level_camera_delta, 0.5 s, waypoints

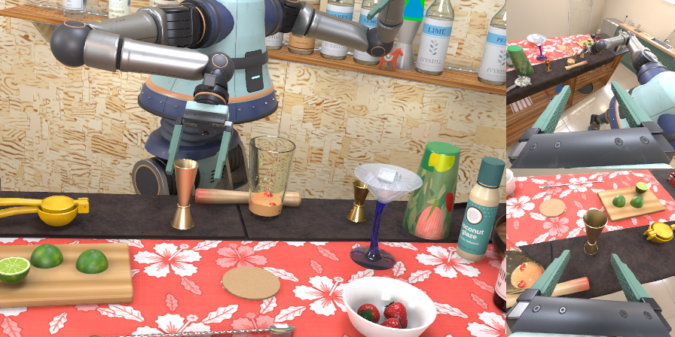R -63 489 1147, -10 69 -72, -99 1 15, 80. L 268 223 1621, -57 45 -69, -82 -32 47, 80. Camera 576, 4 38 92, 100 -10 0

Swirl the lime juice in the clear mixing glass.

R581475603482495501500 L500500500
